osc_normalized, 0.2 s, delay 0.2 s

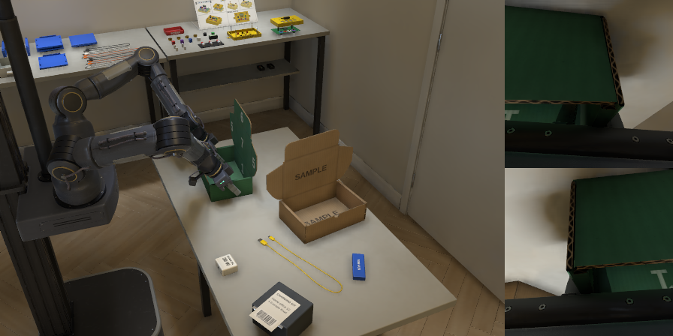R 576 -136 28, 57 -1 -82, 1 100 0, 9. L 577 101 23, 54 9 -84, -3 100 8, 26. Base. Camera 194 -1553 1085, 25 80 -55, 95 -31 -2

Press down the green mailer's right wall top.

[-0.033, 0.004, 0.063, 0.000, 0.000, 0.000, 0.53, -0.032, -0.015, 0.072, -0.076, -0.004, -0.048, 0.45, 0.000, 0.000, 0.000]
